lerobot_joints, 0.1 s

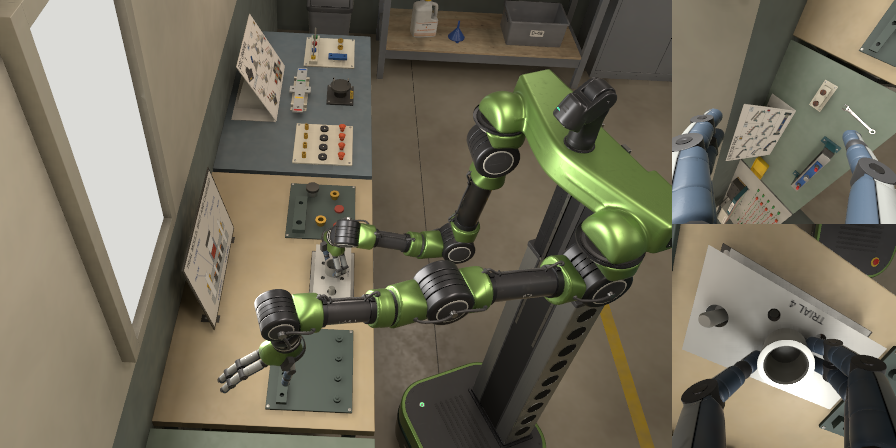R joints 16 -1 107 -35 -87 -121, 455 -393 938, -1 1 -100, -19 98 1, 45, tips 0 -30 145, 12 31 147, -12 31 147. L joints -4 93 12 3 -115 4, 847 158 1351, 49 -3 -87, -87 -1 -49, 126, tips 0 75 145, 12 -74 147, -12 -74 147. Torso joints 737. Base. Camera 972 828 2561, -27 -63 -73, -93 35 4
{"right_j1.pos": 16.1, "right_j2.pos": -0.7, "right_j3.pos": 107.2, "right_j4.pos": -34.7, "right_j5.pos": -86.6, "right_j6.pos": -121.2, "right_grip.pos": 35, "right_thumb_x.pos": 0.0, "right_thumb_y.pos": -30.5, "right_thumb_z.pos": 145.2, "right_index_x.pos": 11.5, "right_index_y.pos": 31.2, "right_index_z.pos": 146.8, "right_middle_x.pos": -11.5, "right_middle_y.pos": 31.5, "right_middle_z.pos": 147.0, "left_j1.pos": -4.2, "left_j2.pos": 92.5, "left_j3.pos": 12.2, "left_j4.pos": 2.9, "left_j5.pos": -114.7, "left_j6.pos": 4.4, "left_grip.pos": 100, "left_thumb_x.pos": 0.0, "left_thumb_y.pos": 75.2, "left_thumb_z.pos": 145.4, "left_index_x.pos": 11.5, "left_index_y.pos": -74.1, "left_index_z.pos": 146.5, "left_middle_x.pos": -11.5, "left_middle_y.pos": -74.1, "left_middle_z.pos": 146.5, "t1.pos": 736.8, "forward.pos": 0.0, "left.pos": 0.0, "turn_left.pos": 0.0}

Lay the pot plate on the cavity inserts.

{"right_j1.pos": 16.0, "right_j2.pos": -0.8, "right_j3.pos": 107.2, "right_j4.pos": -34.7, "right_j5.pos": -86.5, "right_j6.pos": -121.0, "right_grip.pos": 24, "right_thumb_x.pos": 0.0, "right_thumb_y.pos": -6.4, "right_thumb_z.pos": 137.8, "right_index_x.pos": 11.5, "right_index_y.pos": 10.6, "right_index_z.pos": 141.3, "right_middle_x.pos": -11.5, "right_middle_y.pos": 10.9, "right_middle_z.pos": 141.6, "left_j1.pos": -4.1, "left_j2.pos": 92.4, "left_j3.pos": 12.4, "left_j4.pos": 2.9, "left_j5.pos": -115.0, "left_j6.pos": 4.4, "left_grip.pos": 100, "left_thumb_x.pos": 0.0, "left_thumb_y.pos": 75.2, "left_thumb_z.pos": 145.4, "left_index_x.pos": 11.5, "left_index_y.pos": -74.1, "left_index_z.pos": 146.5, "left_middle_x.pos": -11.5, "left_middle_y.pos": -74.1, "left_middle_z.pos": 146.5, "t1.pos": 737.3, "forward.pos": 0.0, "left.pos": 0.0, "turn_left.pos": 0.0}
